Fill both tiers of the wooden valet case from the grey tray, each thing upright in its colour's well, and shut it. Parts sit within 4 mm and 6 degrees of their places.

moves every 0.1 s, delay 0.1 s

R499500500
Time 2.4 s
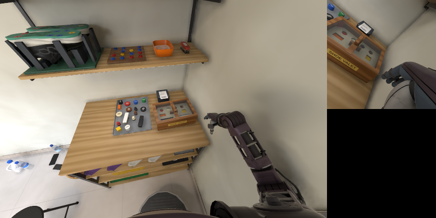C548 R565633339500600500493500600081t513490603i518589604m503590605r489590602l476588586e589610256 E496548

hold
Ri501500500r500491501l500498501
Rm501500500r500464495l502480506
Ri502500500m502500500r502447472l505455497
Rr502458456l506449473
Rr502482464l503470461
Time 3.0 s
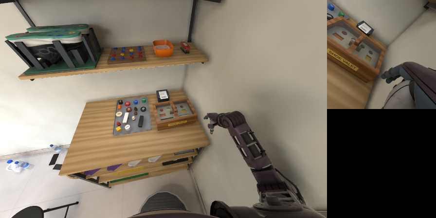C548 R565633340500600500493500600081t513490603i519589604m504590605r490551595l479564591e589610256 E496548

Rl502491469
Rl500500489
Rr500501496l501500496
B501501503
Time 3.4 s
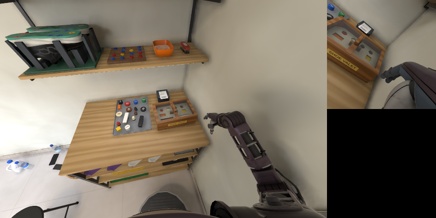C548 R565633340500600500493500600081t513489603i520589604m505590605r492533559l482532552e589610256 E496548

Rr500500498 B503502509
R498499500l500500499 B507504518
B511507528
B514510537
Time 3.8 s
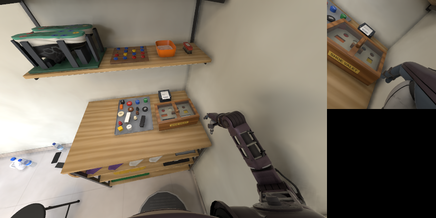C548 R565633340500600500493500600081t513489603i520589604m505590605r492534556l482532550e589610257 E496548

B517512546
B519513553
B522515559
B524517566
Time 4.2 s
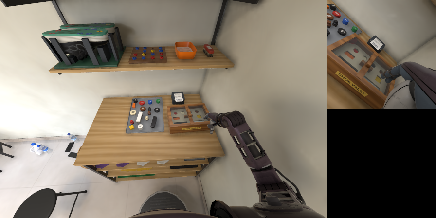C548 R565633339500600500493500600081t513489603i520589604m505590605r492533556l482532550e589610256 E496548

B526519571
B527520575
B529521580
B529521581
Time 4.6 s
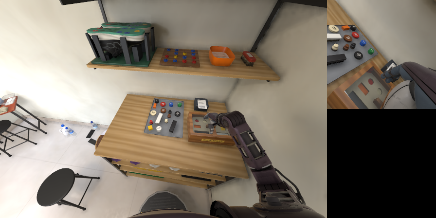C548 R564633340500600500493500600081t513489603i520589604m505590605r492533556l482532550e588610257 E496548

B529522582
B530522582
B529521580
B528520578
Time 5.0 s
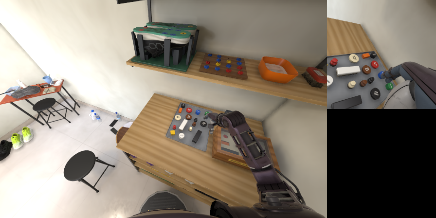C548 R565633339500600500493500600081t513489603i520589604m505590605r492533556l482532550e589610256 E496548

B527520575
B526519571
B524517566
B522515559
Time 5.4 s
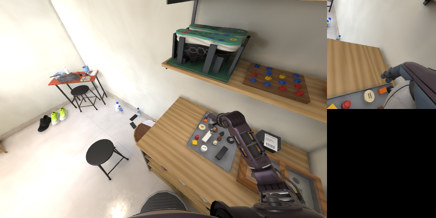C549 R565633339500600500493500600081t513489603i520589604m505590605r492533556l482532550e589610256 E496548

B519513552
B517512545
B513509537
B510506527
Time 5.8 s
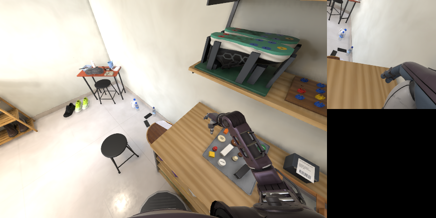C549 R565633339500600500493500600081t513489603i520589604m505590605r492533556l482532550e589610256 E496548

B507504518
B503502509
hold
hold
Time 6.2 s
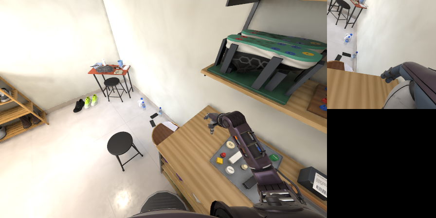C549 R565633339500600500493500600081t513489603i520589604m505590605r492533556l482532550e590610256 E496548

hold
hold
hold
R499501500
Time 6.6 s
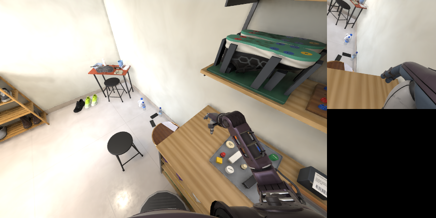C548 R565633340500600500493500600081t513489603i520589604m505590605r492533556l482532550e589610257 E496548

R499506500e501506500
R499515499e500515500
R499522499e500522499
R499525500e500524499
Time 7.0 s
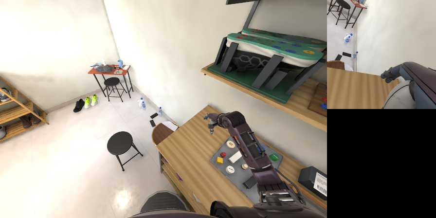C548 R565633340500600500493500600081t513489603i520589604m505590605r492533556l482532550e589610256 E496548

R499523500e500523500
R499517500e501520501
R499508500
hold
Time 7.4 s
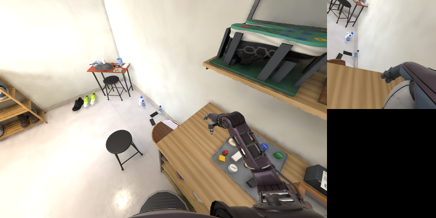C548 R565634339500600500493500600081t513489603i520589604m505590605r492533556l482532550e589610256 E496548

hold
hold
hold
hold
E492500
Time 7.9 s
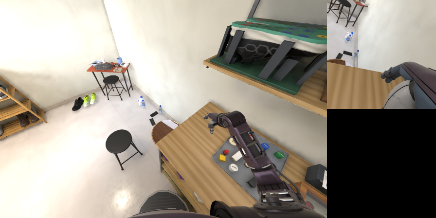C548 R565633340500600500493500600081t513489603i520589604m505590605r492533556l482532550e589610256 E496548

E472500
E442500
E409501
E380501
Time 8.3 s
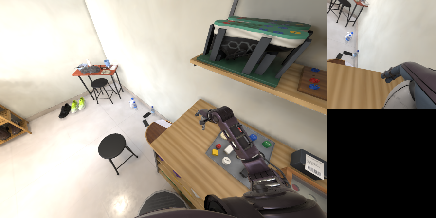C548 R549633348500600500479500598081t513489603i520589604m505590605r492533556l482532550e585610269 E488548

E358501
E346501
E344501
E351501
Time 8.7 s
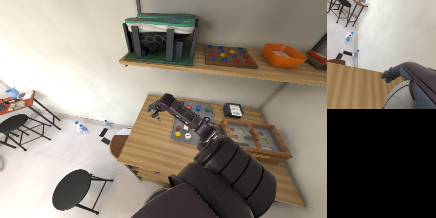C549 R474633355500600500428500569081t513489603i520589604m505590605r492533556l482532550e548610310 E454548

E369501
E395501
E429501
hold
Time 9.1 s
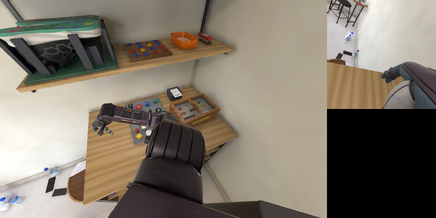C549 R414633323500600500402500521081t513489603i520589604m505590605r492533556l482532550e500610324 E422549

hold
hold
hold
hold
hold
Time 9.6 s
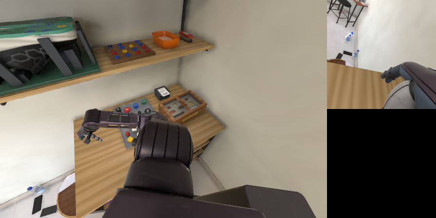C549 R406633315500600500401500512081t513489603i520589604m505590605r492533556l482532550e492610323 E417549

hold
R509501505500505501500t500510501i500487501m500489500e512495507
R519502512500510501500t500512501i500485501m500488500e524489514
R530503519500515502500t500514501i500488500m500488500e536482519
R536503523500518502500t500512500i500489500m500488500e541477520
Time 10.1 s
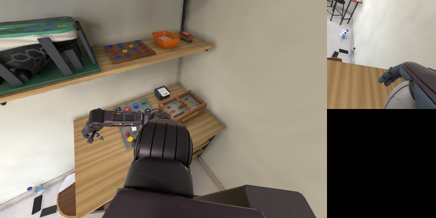C549 R410633318499600500402499520065t513500605i520576605m505579605r492533556l482532550e496608326 E417549

R539504525499520502500t500512500i500489500m500488500e544478515
R540504526499521502500t500506500i500495500m500489500e543487504
R539505526500520502500t500504500i500496500m500495500
R539505526500521502500t500503500m500497500
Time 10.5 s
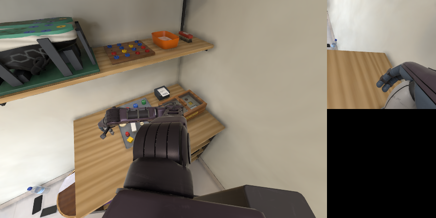C549 R425635328495600499411496546042t513511605i520566605m505565605r492533556l482532550e512601331 E417549

R540505526500521502500t500503500
R540505527500521502500t500503499i500497499m500497499r500500499
R540505527500521502500t501511498i500494499m500494498r500500498l500501499
R540505527500521502500t500501500i500501500m500501500r500501500l500501500
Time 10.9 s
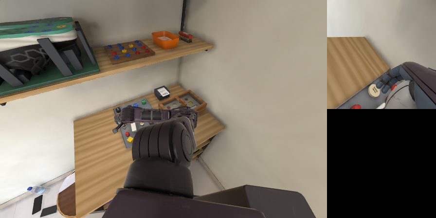C549 R440637339491600500427494569034t513515604i520562605m505562605r492533555l482532550e527602325 E417549

R540505526500521502500m500502501r500500501
R539505526500521502500m500503501r500500501l500500501
R539505526500521502500i500501500
R539506527500522502500e518502480
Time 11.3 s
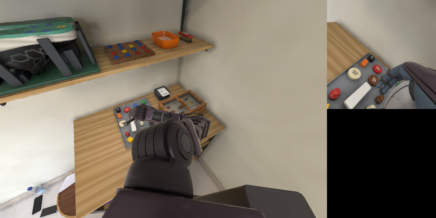C549 R456639350488599502450492586035t513516604i520564605m505563605r492534556l482533550e538604315 E417549

R539506527500522502500
R539505527500521502500
R539505526500521502500
R539505526500521502500
